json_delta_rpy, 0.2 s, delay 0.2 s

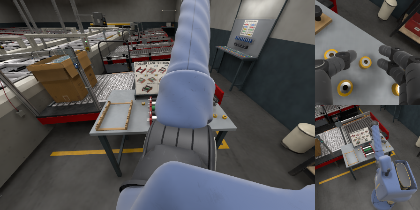R -147 -1016 64, -64 -40 -65, -68 69 24, 43, tips 0 -33 176, 15 32 178, -15 32 178. Base. Head -74 37. Camera 75 -95 653, 22 -77 -60, -96 -28 0

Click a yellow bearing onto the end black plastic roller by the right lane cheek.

{"arm": {"position": {"x": -0.2, "y": 0.1, "z": 0.5}, "rotation": {"roll": -0.3, "pitch": 0.4, "yaw": -0.1}}}
